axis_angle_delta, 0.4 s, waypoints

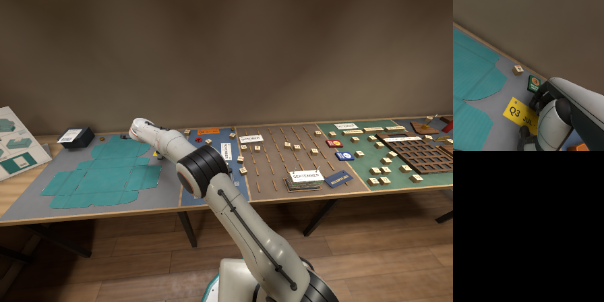R 689 530 765, 0 1 -100, 100 -6 0, 31, tips 22 30 160, 22 103 162, 9 62 105, -14 57 94, -30 55 84. Base. Camera 24 162 1433, 72 2 -69, 3 -100 0

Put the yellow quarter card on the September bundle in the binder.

position: 0.0 0.0 -0.4; gripper: 1.2; thumb: 0.1 0.8 -0.2; index: 0.1 -0.8 -0.3; middle: 0.0 -0.2 -0.5; ring: 0.0 0.0 -0.4; little: 0.1 0.1 -0.4
